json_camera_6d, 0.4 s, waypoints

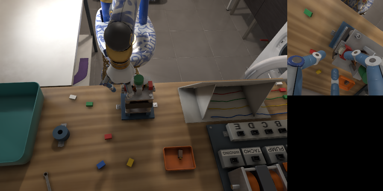R -80 -26 711, -6 51 86, 99 -6 10, 45, tips 0 -31 147, 26 15 144, -27 15 147. Camera 789, 6 -52 -85
{"arm": {"position": [-0.080, -0.026, 0.711], "rotation": [-0.099, -0.857, 0.505, 0.994, -0.057, 0.098], "gripper": 0.045, "thumb": [0.000, -0.031, 0.147], "index": [0.026, 0.015, 0.144], "middle": [-0.027, 0.015, 0.147]}}

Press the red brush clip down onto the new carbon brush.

{"arm": {"position": [-0.080, -0.040, 0.688], "rotation": [-0.099, -0.852, 0.514, 0.993, -0.052, 0.105], "gripper": 0.079, "thumb": [0.000, -0.047, 0.147], "index": [0.048, 0.027, 0.148], "middle": [-0.042, 0.024, 0.147]}}
